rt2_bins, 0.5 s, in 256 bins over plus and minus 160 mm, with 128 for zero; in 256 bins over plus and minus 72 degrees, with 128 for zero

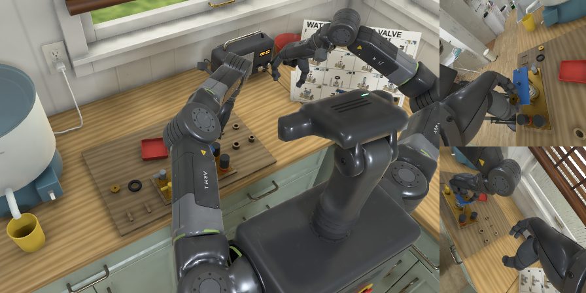R 458 -293 302, 0 -1 -100, 85 52 0, 52, tips 15 13 124, 24 80 125, 6 81 125, -10 40 66, -22 39 60. L 470 -39 167, 0 0 -100, 43 -90 0, 20, tips 14 -28 124, 24 -62 125, 7 -65 125, -10 -43 56, -22 -42 50. Base. Camera -178 337 994, 55 -36 -75, -50 -87 5

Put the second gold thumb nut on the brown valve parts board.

0 128 128 128 128 128 128 116 128 128 128 128 128 128 128 128 128 128 128 128 128 128 128 128 129 129 128 128 127 241 128 128 127 128 128 128 128 128 128 128 128 128 128 128 128 128 128 128
